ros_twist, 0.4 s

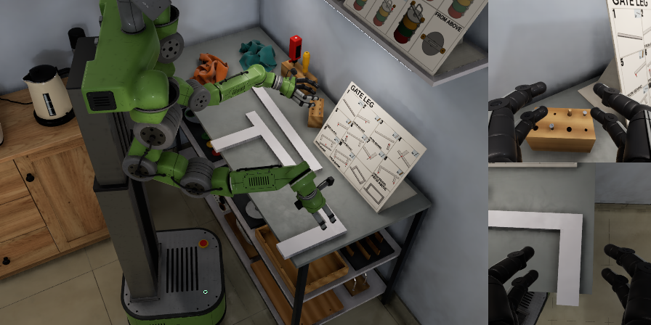R 552 -250 157, 33 16 -93, 42 -91 -1, 90, tips 18 -53 146, 18 53 147, -18 52 147, -18 -53 147. L 657 365 140, 93 -20 -32, -21 -98 0, 60, tips 19 38 147, 18 -38 146, -18 -38 147, -18 38 146. Base. Camera 231 -1222 1463, 6 68 -73, 100 -9 -1

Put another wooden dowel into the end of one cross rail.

right_twist: {linear: {x: 0.000, y: 0.000, z: 0.000}, angular: {x: 0.00, y: 0.00, z: 0.00}}
right_gripper: {position: 0.090}
right_thumb: {thumb_x: 0.000, thumb_y: 0.000, thumb_z: 0.000}
right_index: {index_x: 0.000, index_y: 0.000, index_z: 0.000}
right_middle: {middle_x: 0.000, middle_y: 0.000, middle_z: 0.000}
right_ring: {ring_x: 0.000, ring_y: 0.000, ring_z: 0.000}
left_twist: {linear: {x: 0.040, y: -0.010, z: -0.027}, angular: {x: -0.02, y: -0.01, z: -0.02}}
left_gripper: {position: 0.036}
left_thumb: {thumb_x: 0.000, thumb_y: -0.033, thumb_z: 0.000}
left_index: {index_x: 0.000, index_y: 0.033, index_z: 0.001}
left_middle: {middle_x: 0.000, middle_y: 0.032, middle_z: 0.001}
left_ring: {ring_x: 0.000, ring_y: -0.032, ring_z: 0.000}
cmd_vel: {linear: {x: 0.000, y: 0.000}, angular: {z: 0.000}}
